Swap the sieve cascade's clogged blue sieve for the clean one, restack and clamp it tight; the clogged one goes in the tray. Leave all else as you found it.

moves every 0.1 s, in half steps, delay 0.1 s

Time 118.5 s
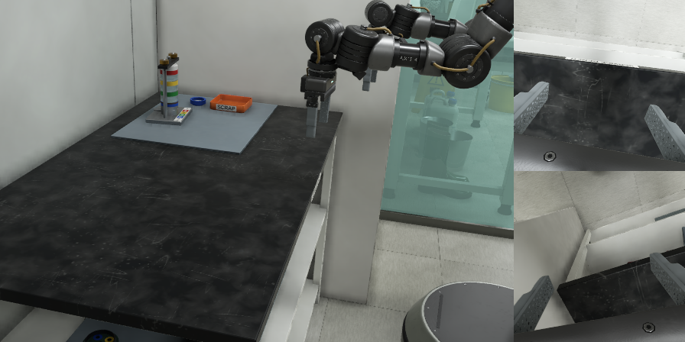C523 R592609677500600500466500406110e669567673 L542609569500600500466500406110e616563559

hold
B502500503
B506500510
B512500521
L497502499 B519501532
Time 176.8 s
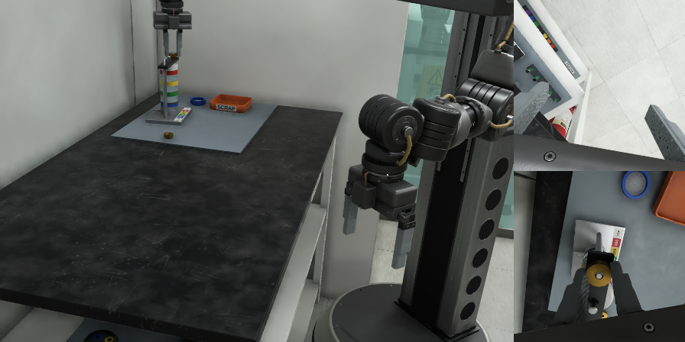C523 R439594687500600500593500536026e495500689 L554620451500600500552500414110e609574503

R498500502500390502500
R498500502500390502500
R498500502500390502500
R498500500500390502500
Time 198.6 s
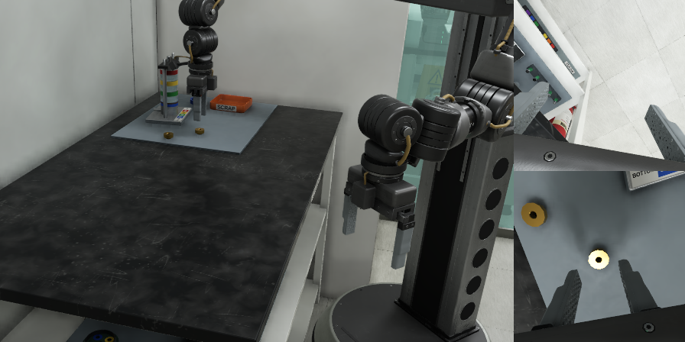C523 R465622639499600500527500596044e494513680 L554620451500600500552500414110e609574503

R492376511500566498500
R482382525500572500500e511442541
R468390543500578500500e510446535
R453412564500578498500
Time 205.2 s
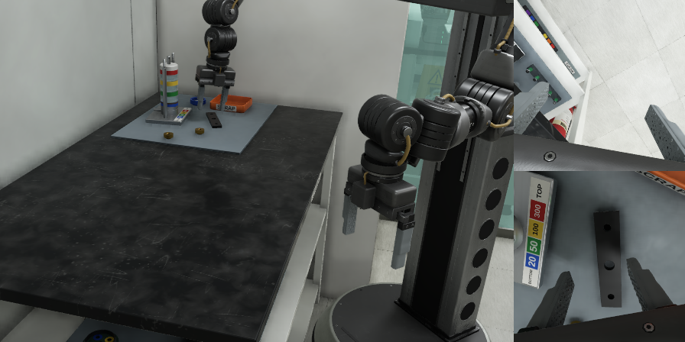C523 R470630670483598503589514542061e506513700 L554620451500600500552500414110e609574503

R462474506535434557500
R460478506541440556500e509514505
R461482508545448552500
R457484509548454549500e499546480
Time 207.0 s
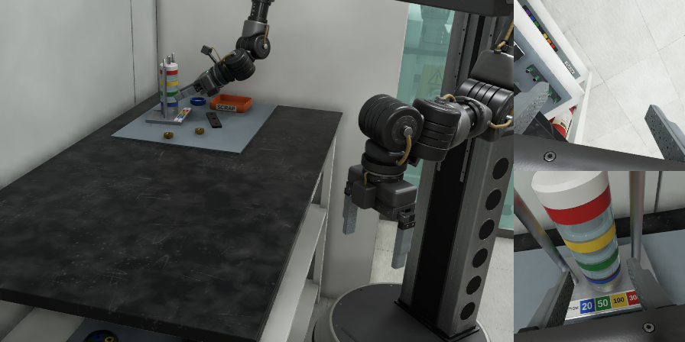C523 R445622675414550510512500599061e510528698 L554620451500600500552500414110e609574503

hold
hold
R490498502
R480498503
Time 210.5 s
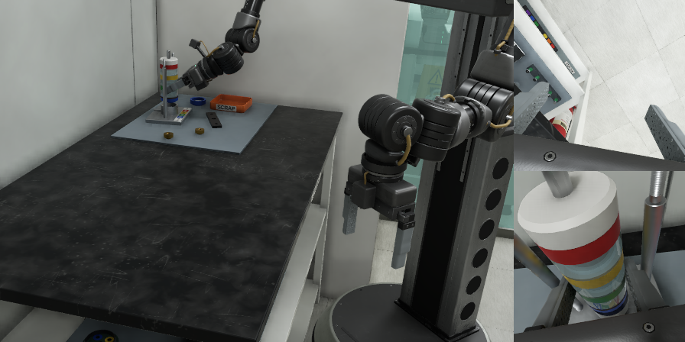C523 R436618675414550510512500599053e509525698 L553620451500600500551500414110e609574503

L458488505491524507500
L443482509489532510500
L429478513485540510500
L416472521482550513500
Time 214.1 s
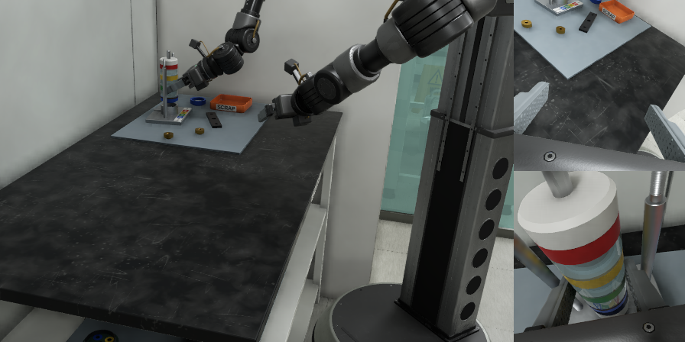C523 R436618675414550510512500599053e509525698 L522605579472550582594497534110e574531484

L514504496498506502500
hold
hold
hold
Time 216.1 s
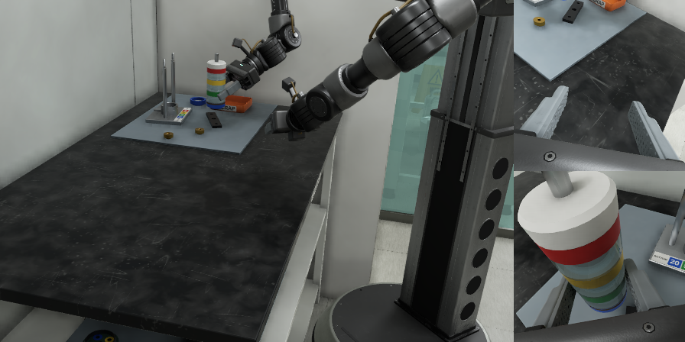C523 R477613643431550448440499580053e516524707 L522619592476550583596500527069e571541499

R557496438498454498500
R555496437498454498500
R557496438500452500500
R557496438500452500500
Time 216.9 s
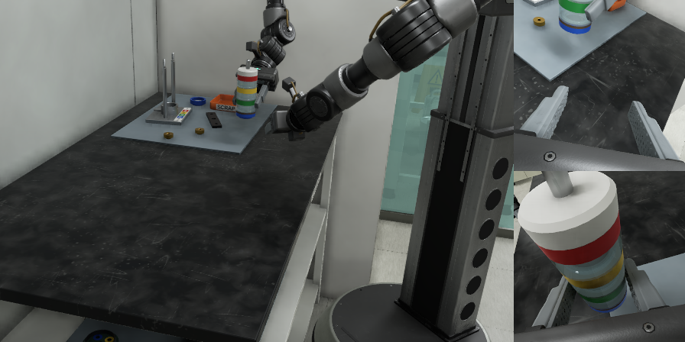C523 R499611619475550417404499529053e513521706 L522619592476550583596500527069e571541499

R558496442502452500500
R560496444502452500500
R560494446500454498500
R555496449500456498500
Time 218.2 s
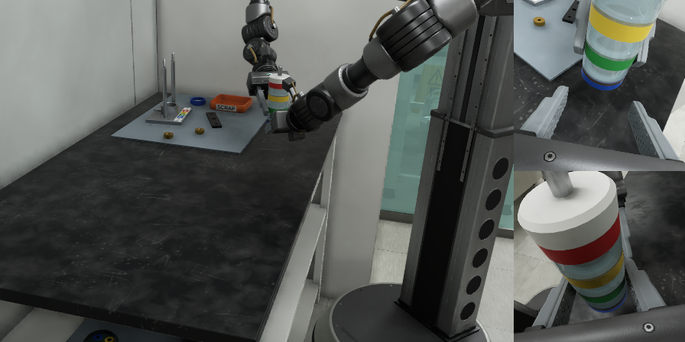C523 R519610600524550417404500472053e503521693 L522619592476550583596500527069e571541499

R500500500498500500500 L494500525
L493500530
L491500532
R500498500 L493500530
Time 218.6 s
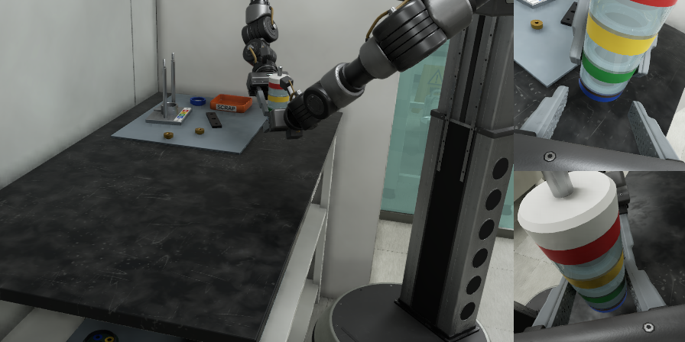C523 R519610600524550417404500472053e503521693 L520619596477550583596500527069e570542503

L494498527
L495498521
hold
hold
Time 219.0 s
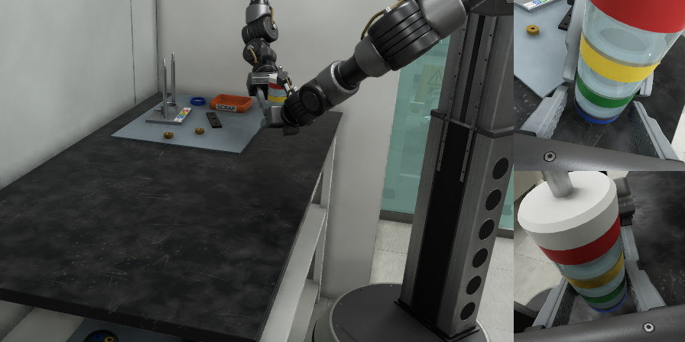C523 R519610600524550417404500472053e503521693 L519618602476550583596500527069e569542509

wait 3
L502500500
hold
hold
L500500500502498500491
hold
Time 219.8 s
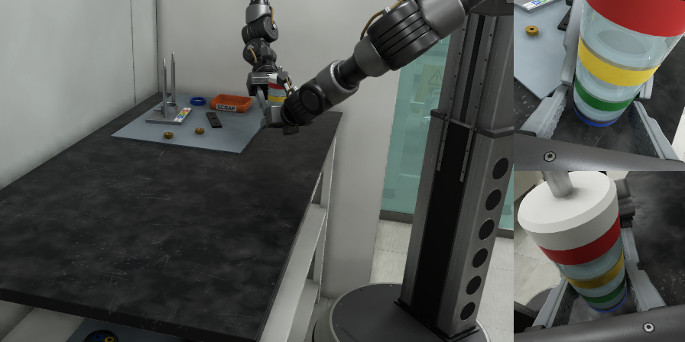C523 R519610600524550417404500472053e503521693 L519619602476550583596500527069e569543509

hold
L500498500500500502491
hold
L502500500500500500491
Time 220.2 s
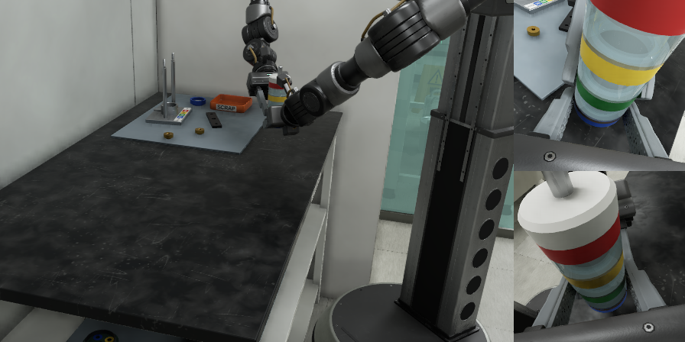C523 R520610600524550417404500472053e503521693 L518619602475549583596500528054e570543508

hold
hold
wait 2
L502500500499502504500
L500502500496502511500
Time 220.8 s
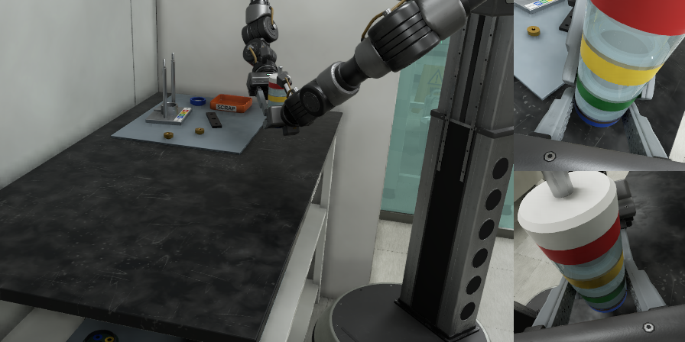C523 R519610600524550417404500472053e503521693 L518619602475550583596500528053e570543508

L500504500495500519500e509510494
L498506498494500523500
L498508498493500521500
L500508498495500517500
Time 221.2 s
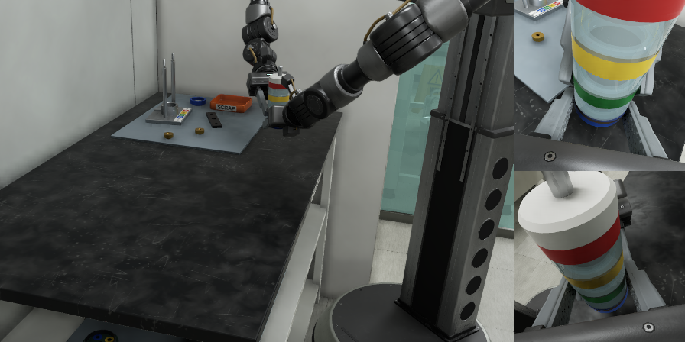C523 R519610600524550417404500472053e503521693 L518619602470549582595511528053e571544508

L500508500
L502512500498500500500
L502514500501500492500
L504518499503500481500
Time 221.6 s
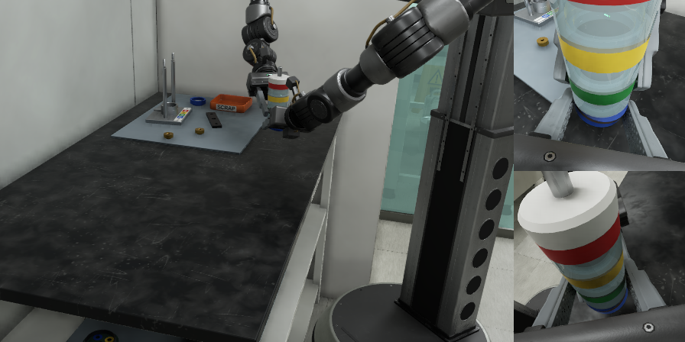C523 R519610600524550417404500472053e503521693 L518621602467549581594518527053e572546509

L502512502507500479500
L504510501507500481500
L502508500506500485500
L502504500502500489500
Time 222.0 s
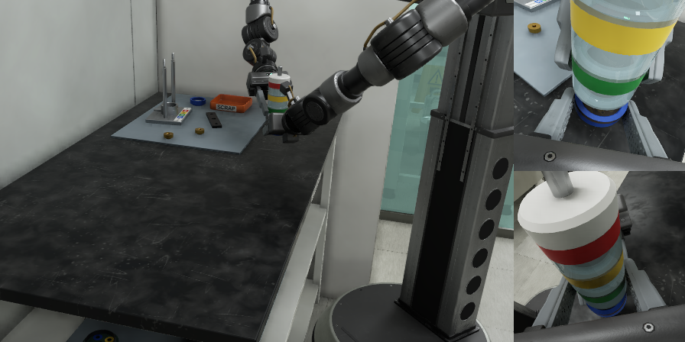C523 R519610600524550417404500472053e503521693 L519624602473550583596505528053e572547511

hold
hold
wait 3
L500498502
hold
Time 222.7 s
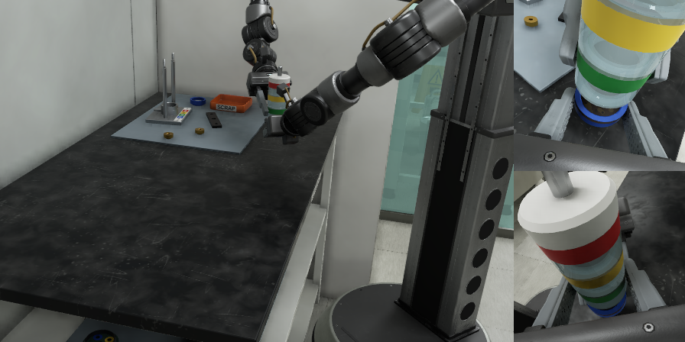C523 R519610600524550417404500472053e503521693 L519625602476550583596500528053e572547512

hold
hold
R493498509500502500500 L502500488
R483500519500506500500 L506500475500498498500
R454502517500520500500 L502506461491488493500
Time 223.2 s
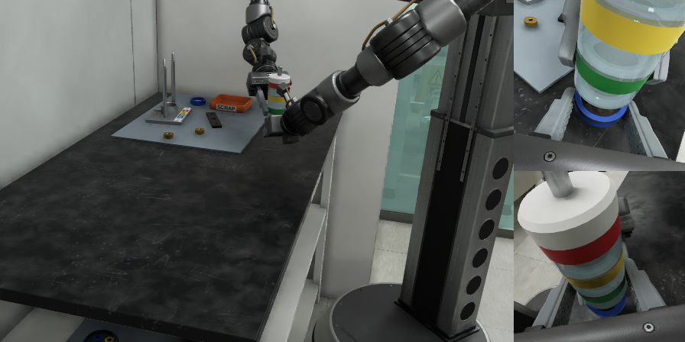C523 R518610601523550416404500473053e504521694 L519625601476550583596500528053e572547510

R429502509500536500500 L497512458482478487500
R410504504500546500500 L489516467477468483500
R401506503500552502500 L481518481475462484500
R399506504500554502500 L477518494475460486500
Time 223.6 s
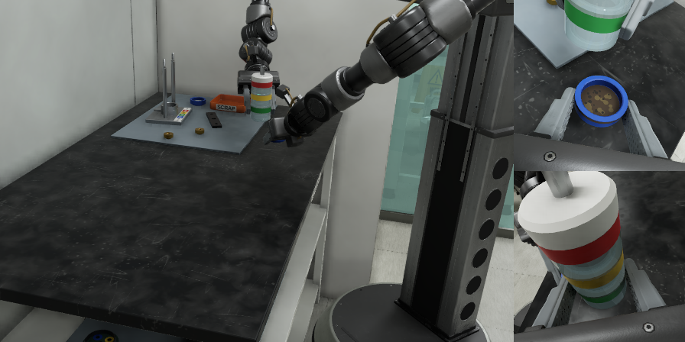C523 R505611603505550414400500494053e506522697 L518627594469560573591496542053e572545505

R402506507500554500500 L477516498476460488500
R407506517498554500500e503518493 L480514499480462491500
R415504524500552500500 L484510499485468494500
R422506533500552502500 L489506498491482497500
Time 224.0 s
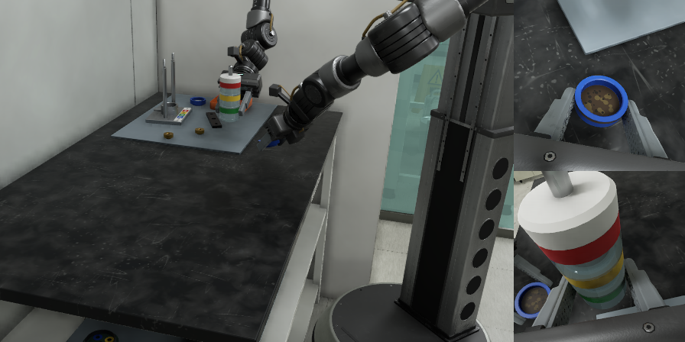C523 R483613606468550419407501537053e508526696 L513631593456575549573498568053e570545512

R427506540500554502500 L498502498496494501500
R435508549500554500500
R438508556500554500500
R446508565500552502500
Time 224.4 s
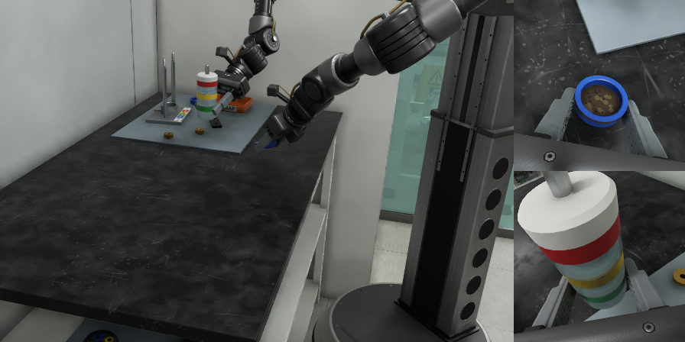C523 R469614613444550434424500565053e509529696 L512631593453576545569500572053e570545513

R451508573500554502500
R456508578500554500500
R461508583500554500500e506512497
R467508588502552500500e504510497
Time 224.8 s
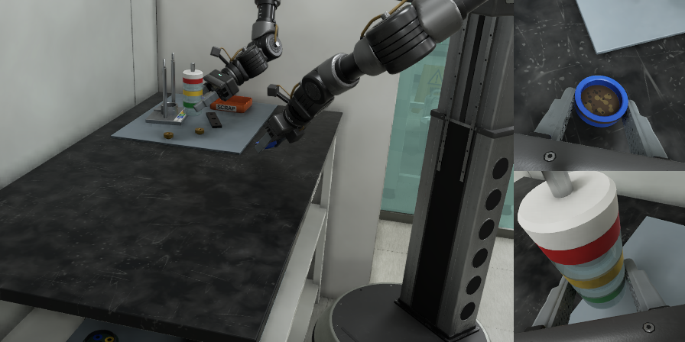C523 R458616628423550460454501589053e512533697 L512631593453576545569500572053e570545513

R472508593502554500500e506510499
R479508596500552500500
R485508598500550502500
R489506599502548502500
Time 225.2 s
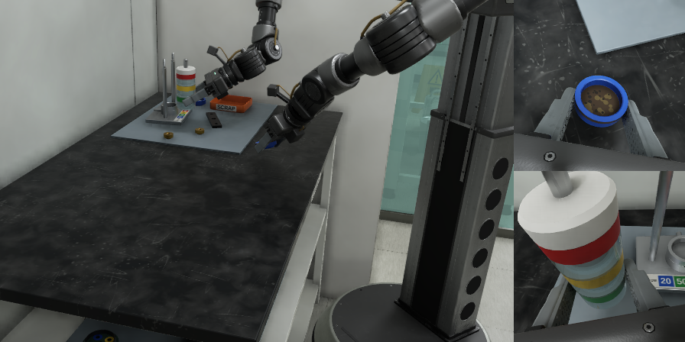C523 R452618650414550495495501600053e514535697 L512631593453576545569500572053e570545513

R494506600502548500500
R498506602500546500500
R504506601500544500500
R507506598502542500500
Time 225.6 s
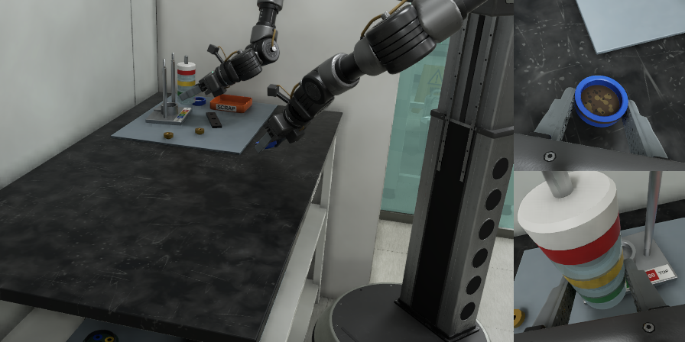C523 R450620671417550524528501596053e517535701 L512631593453576545569500572053e570545513

R509506596502540500500
R509504598500540500500
R511504597500540500500
R511504595500540500500
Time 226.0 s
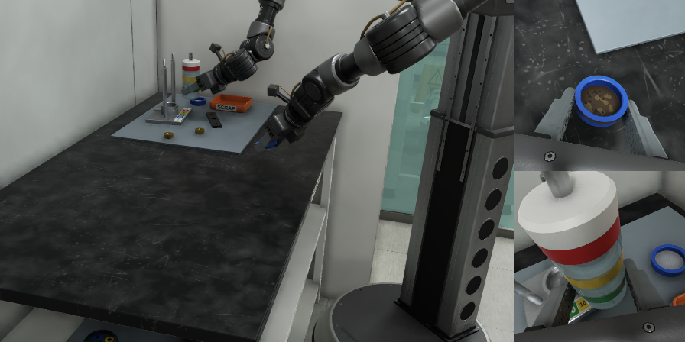C523 R452621692427550547555501584053e521535705 L512631593453576545569500572053e570545513

R511506593500540500500
R509512586500538500500
R510520573500532500500
R507524545500520500500
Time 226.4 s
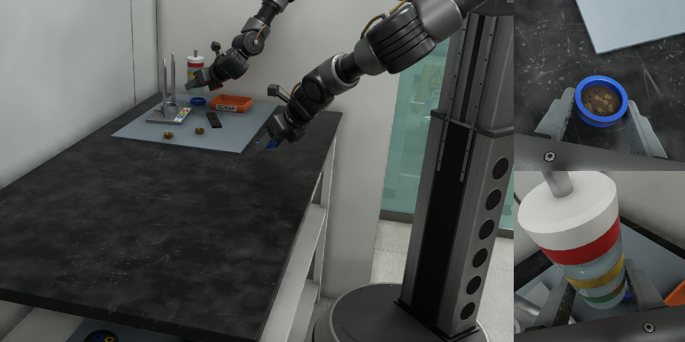C523 R454624711444550566576501565053e527540707 L512631593453576545569500572053e570545513

R503524518500510500500
R500512502
hold
hold
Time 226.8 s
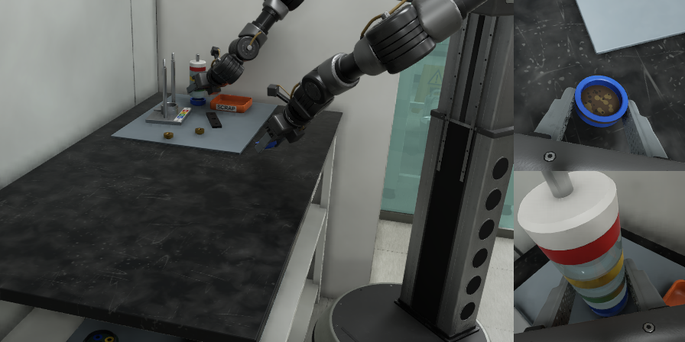C523 R455628715448550569580500559053e528543705 L512631593453576545569500572053e570545513

hold
R500506500 L500510500
R500512498 L500518500
R500514498 L500522500
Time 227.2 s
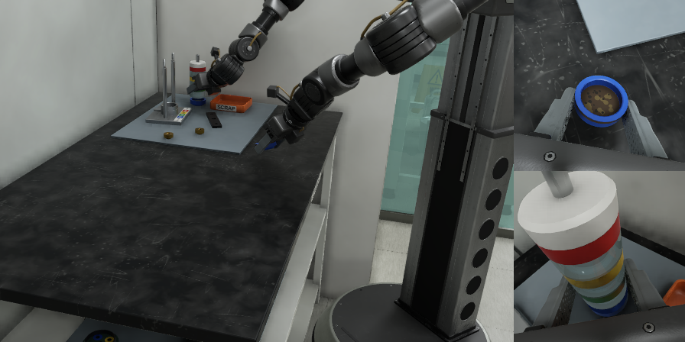C523 R455629715448550569580501560053e528543704 L512633593453576545569500572053e570545514

R502512498 L500518498
R502512498 L502516500
R502518498500500498500 L502516500
R500522500497498494500 L500518502
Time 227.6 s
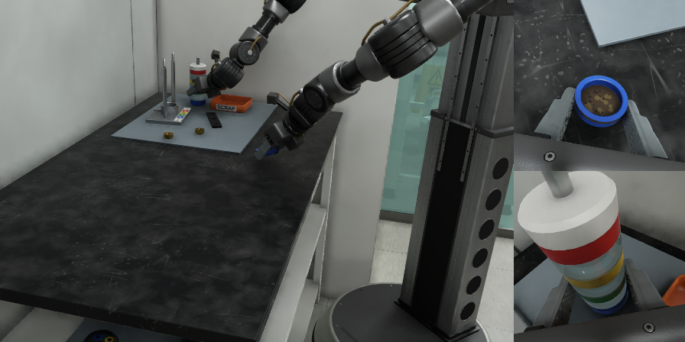C523 R455631715448549570581501559053e527545702 L513637593453576545569500572053e571548516

R500524500 L496518501
L496516503
L496512503
R498516500 L496508503
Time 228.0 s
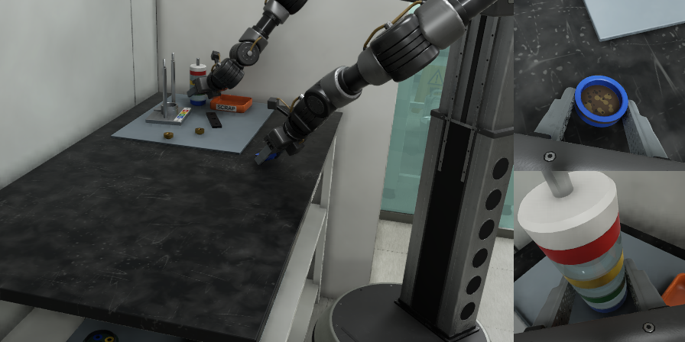C523 R455631715448550570580500559053e527546702 L513640593453576545569500572053e572550518

R498512500498498498500
R498508500
R498504500500500500500
hold
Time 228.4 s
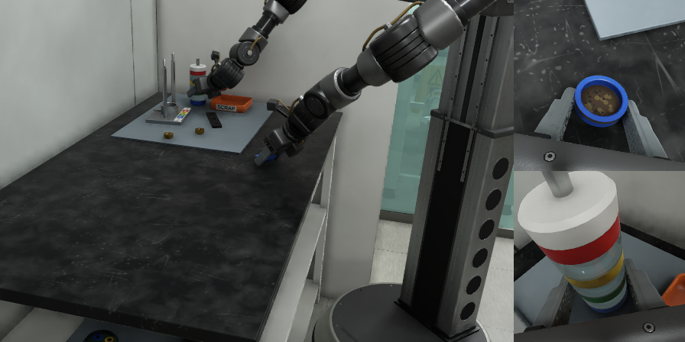C523 R455631715448550570580500560053e527545702 L512640593453576545569500572053e572550518

hold
L500500500
hold
R498498500
R498488500
R498478500
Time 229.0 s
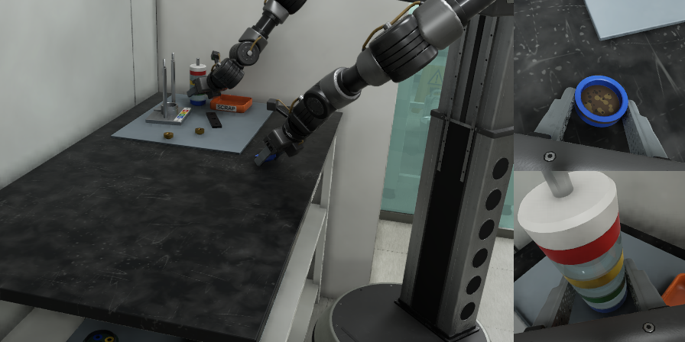C523 R455631715448550570580500560053e527545703 L512640593453576545569500572053e572550518

R502472500
R502478498
R502488500
R500496500
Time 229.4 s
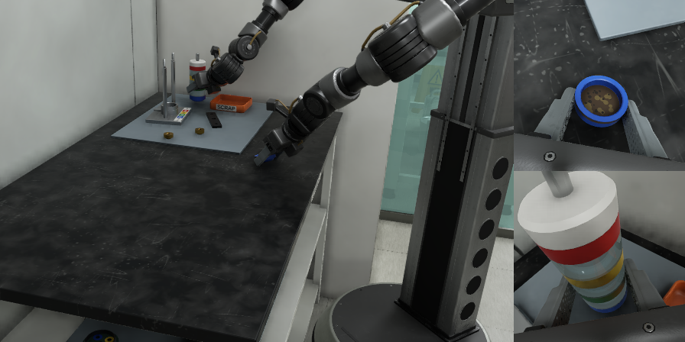C523 R455627715448550569580500560053e528542705 L512640593453576545569500572053e572550518

hold
hold
hold
hold
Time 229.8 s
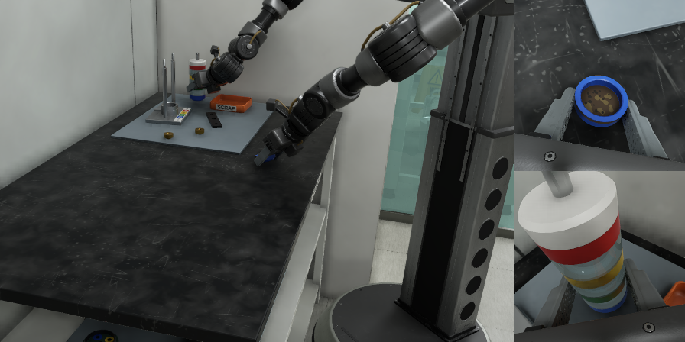C523 R455627715448550570580500560053e528542705 L512640593453576545569500572053e572550518

R502498500
R502498500
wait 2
R502498500 L502500500500500500510
L500500500500500500509
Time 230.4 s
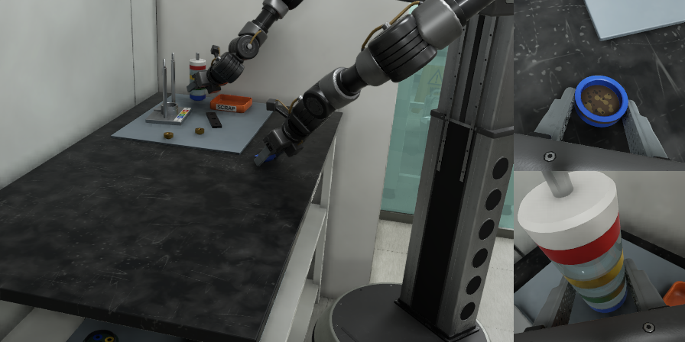C523 R455627715448550570580500560053e528542705 L512640593453576545569500572053e572550518

hold
hold
R502490498500498500500 L504492497
R501478496 L505480495
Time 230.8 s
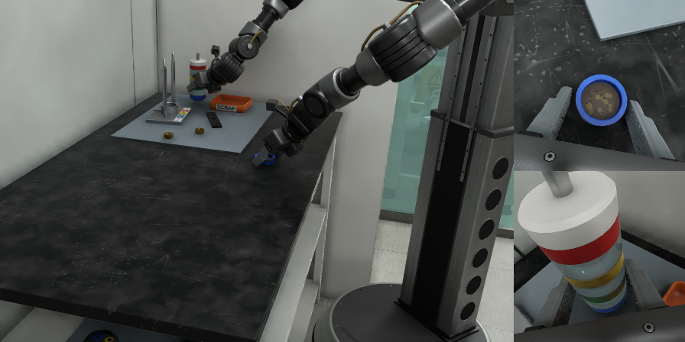C523 R455627715448550570580500560053e528542705 L512640593453576545569500572062e572550518

R504470475500492500500 L511464490
R509470444500484500500 L516448487
R514476421502476500500 L535438480
R516484408500472500500 L564442472
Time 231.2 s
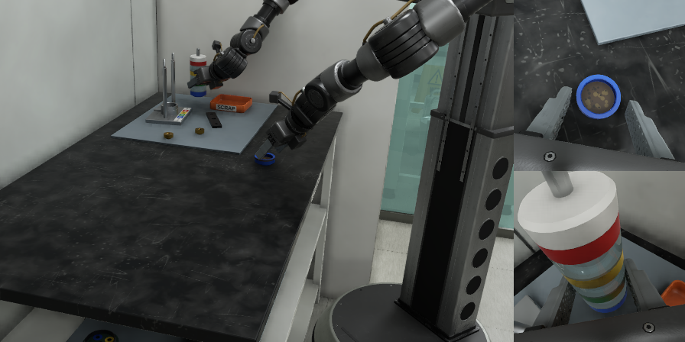C523 R456622709444550566576500565053e527538708 L514633592453576545569500572062e571546512

R517490404500470500500 L592450465
R519490404500470500500 L608456465
R512490411500468500500 L608462465
R498494423500462500500e451482461 L598470468
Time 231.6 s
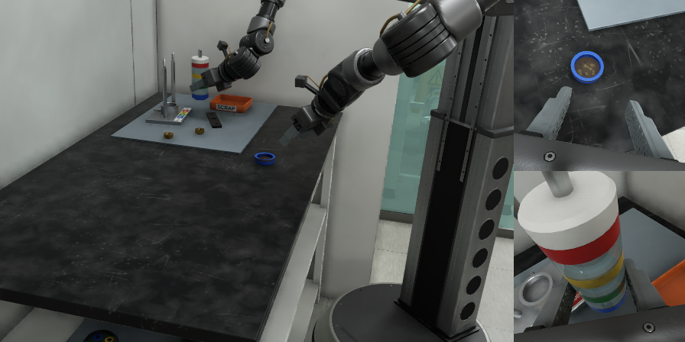C523 R459619690431550553561500579053e519532705 L531622585453576545569500572062e574542495

R482496438502454500500e462484467 L581476475
R471498458502450500500e477482485 L556484483
R463500473500452502500e490482500 L533490491
R465502485498458500500e497484509 L516496497
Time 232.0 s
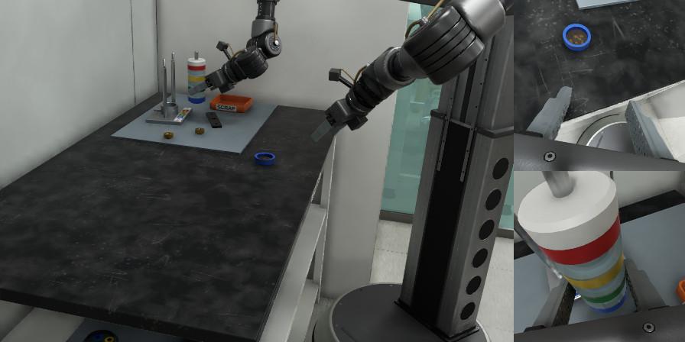C523 R455618675417550526530499596053e511528699 L548616579453576545569500572062e581542484

R474500492500470500500
R489500498500486500500
hold
hold
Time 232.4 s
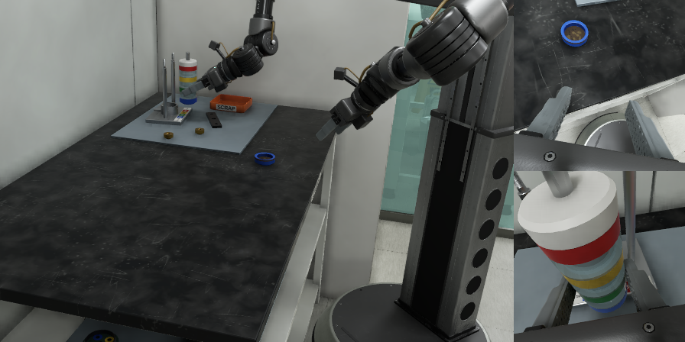C523 R451618674414550511512500599053e511526700 L549616579453576545569500572062e582542484

hold
L502500500
hold
R498498500
R498498500
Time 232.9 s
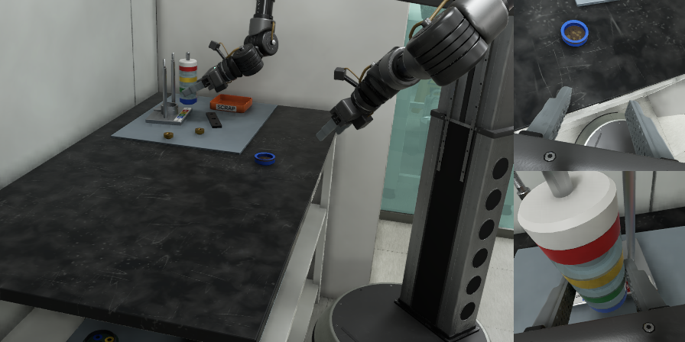C523 R451619674414550511512500599053e511526700 L550616579453576545569500572062e582542484

R498498500
hold
hold
R490500500
R478500501
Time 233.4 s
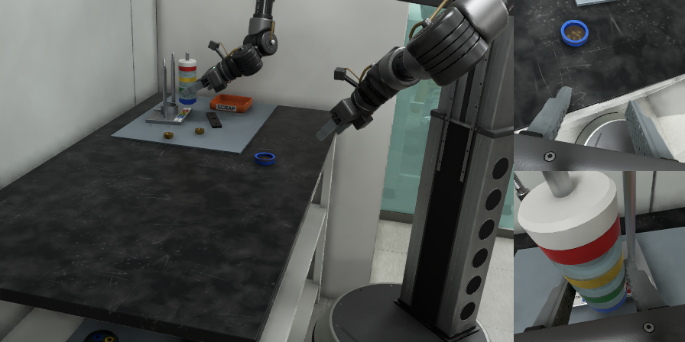C523 R450619674414550511512500599053e511526700 L550616579453576545569500572062e582542484

R468498503
R462498506
R460498506
R462498506
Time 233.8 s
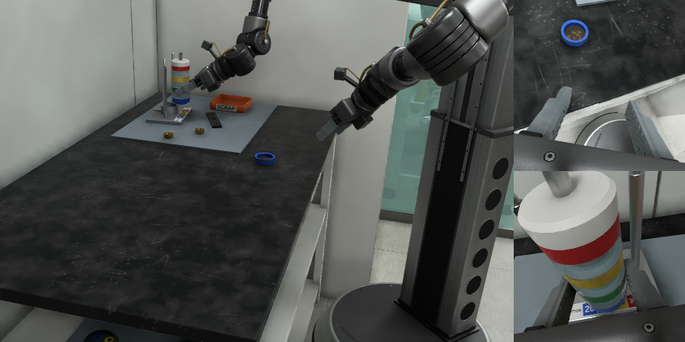C523 R444619675414550511512500599053e510526699 L550616579453576545569500572062e582542484

R466498503
R472498502
R484498501
hold
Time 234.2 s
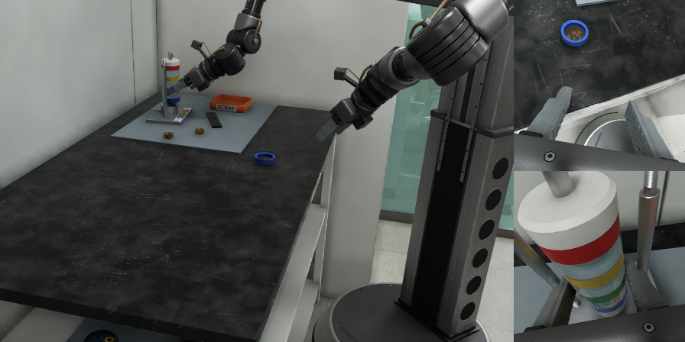C523 R436619676414550511512500599053e509525698 L550616579453576545569500572062e582542484

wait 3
R502498498
hold
hold
R502498500
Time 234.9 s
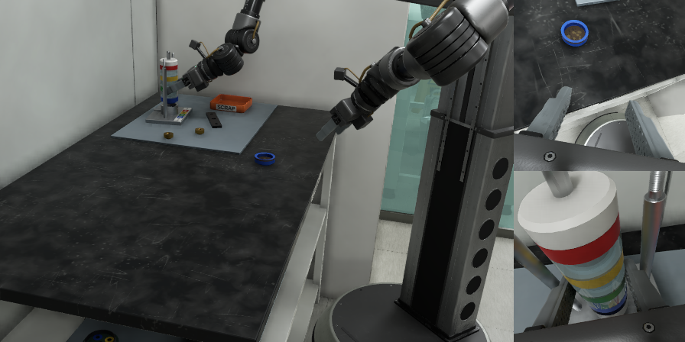C523 R436619676414550511512500599053e509525698 L550616579453576545569500572062e582542484

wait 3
R502506500
R502512500
R500516498
R500516500
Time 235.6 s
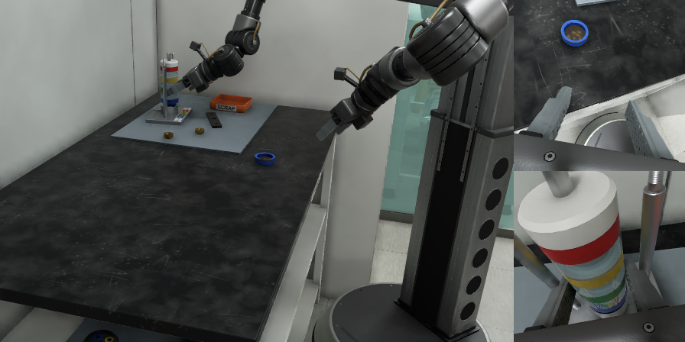C523 R436620676414550511512500599053e509527697 L550616579453576545569500572062e582542484

R502516500500500498500
R504518499
R502520500499498496500
R504526499499498494500
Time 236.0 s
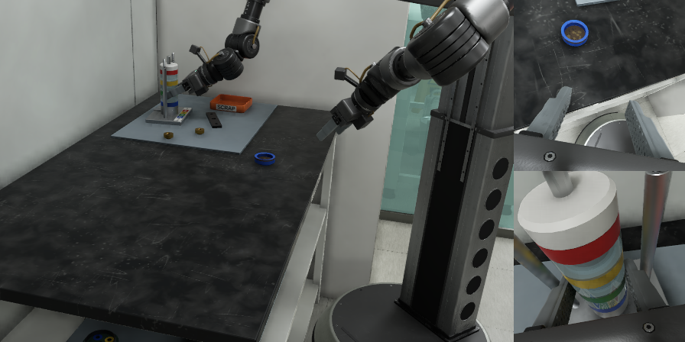C523 R436622676414550511513500599053e509529695 L550616579453576545569500572062e582542484

hold
hold
R502522500
R502516500499498496500
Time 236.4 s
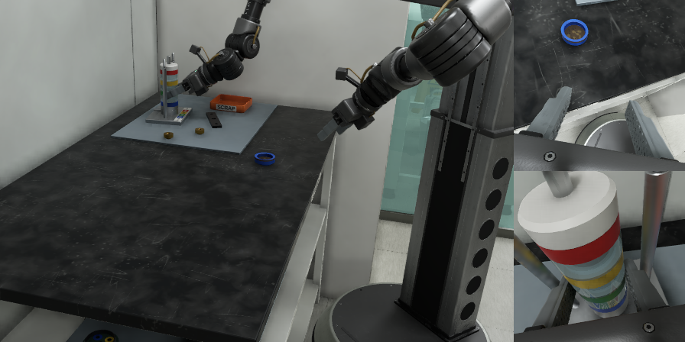C523 R436622676414550511513500599053e509529695 L550616579453576545569500572062e582542484

R502510500500498498500
R502504500
R502504500500500500500
hold
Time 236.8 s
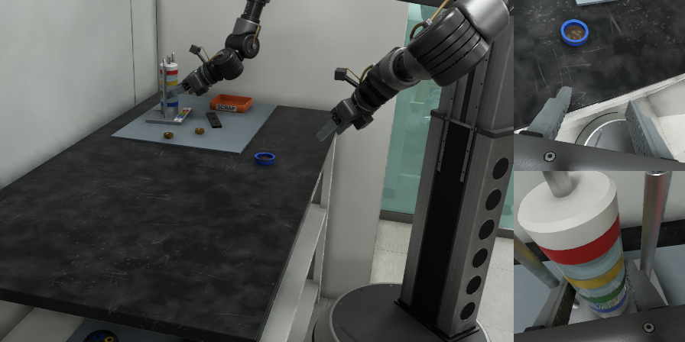C523 R436622676414550510512500599053e509529696 L550616579453576545569500572062e582542484

hold
hold
hold
R502504500500500498510
R502504500500500498508
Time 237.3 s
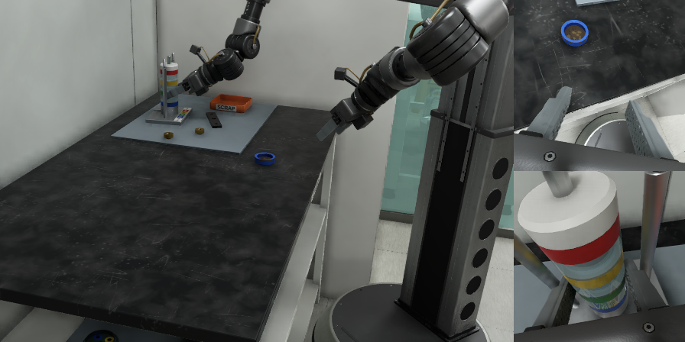C523 R436622676414549511512500599053e509529696 L550616579453576545569500572062e582542484

hold
hold
hold
hold
